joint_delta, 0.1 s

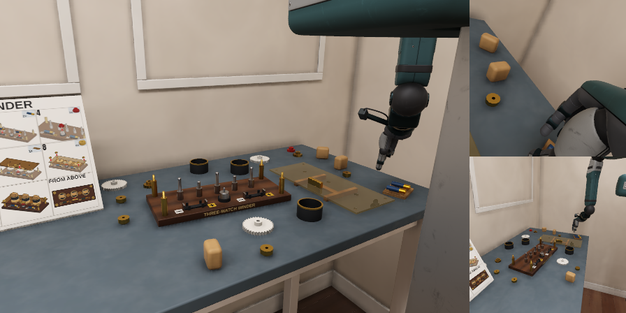R joints 31 75 109 -45 17, 485 -228 85, 17 11 -98, 71 -70 5, 11, tips 15 28 124, 15 64 125, 6 44 74. Torso joints 943. Base. Camera -297 356 385, 93 -20 -31, -21 -98 1

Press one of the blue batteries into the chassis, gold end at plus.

R557509511481521501t500501500i500501500m500500500
